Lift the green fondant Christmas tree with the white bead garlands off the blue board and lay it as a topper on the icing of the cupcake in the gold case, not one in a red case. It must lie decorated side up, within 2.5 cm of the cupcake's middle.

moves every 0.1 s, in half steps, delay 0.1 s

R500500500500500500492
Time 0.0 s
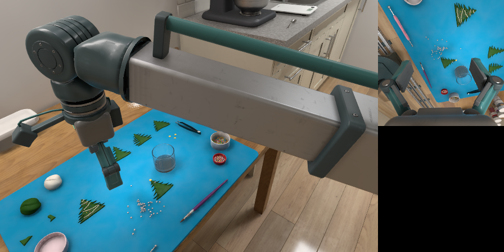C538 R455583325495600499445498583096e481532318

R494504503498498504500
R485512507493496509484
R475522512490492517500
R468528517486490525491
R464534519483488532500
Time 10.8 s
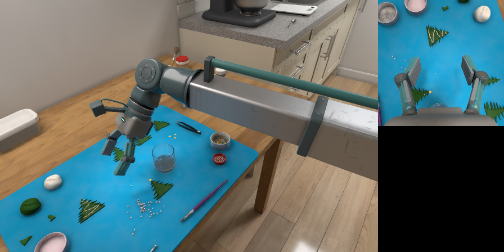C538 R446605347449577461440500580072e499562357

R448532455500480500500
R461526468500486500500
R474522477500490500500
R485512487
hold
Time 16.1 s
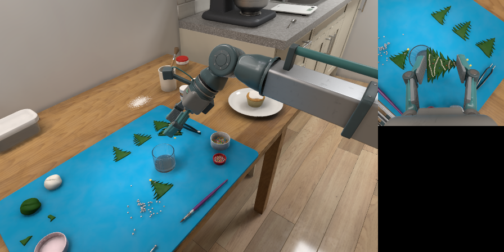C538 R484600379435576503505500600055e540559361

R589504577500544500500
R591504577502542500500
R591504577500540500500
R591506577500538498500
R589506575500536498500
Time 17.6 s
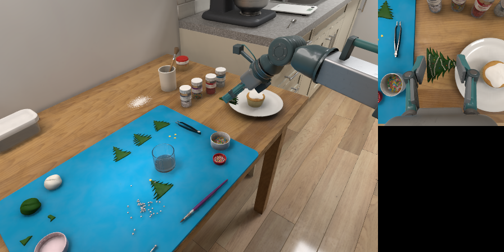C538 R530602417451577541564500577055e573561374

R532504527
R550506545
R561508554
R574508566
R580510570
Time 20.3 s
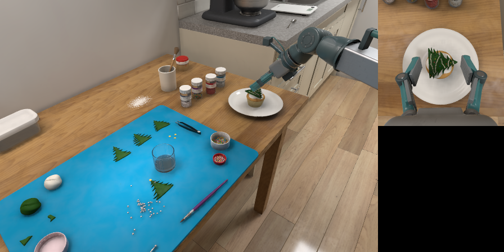C538 R558604439451577541564500577070e596564394

R544442464
R542448464
R533460473
R526470480
R515482487
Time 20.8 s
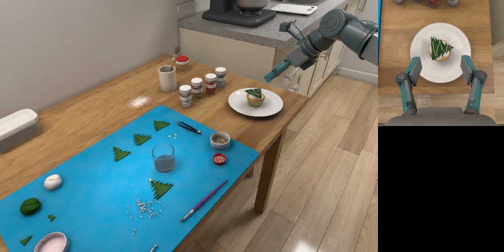C538 R566593432451577541564500577070e604553386

hold
hold
hold
hold
hold
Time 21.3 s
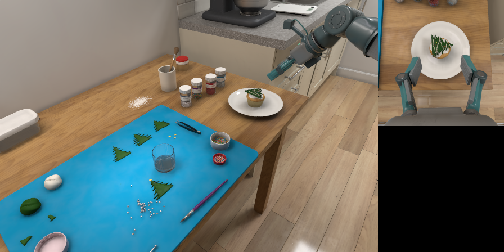C538 R568591431451577541564500577070e606551385

hold
hold
hold
hold
hold
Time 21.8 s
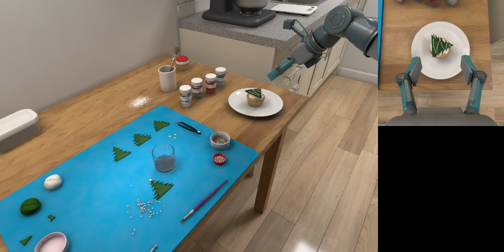C538 R568591431451577541564500577070e605551385

done
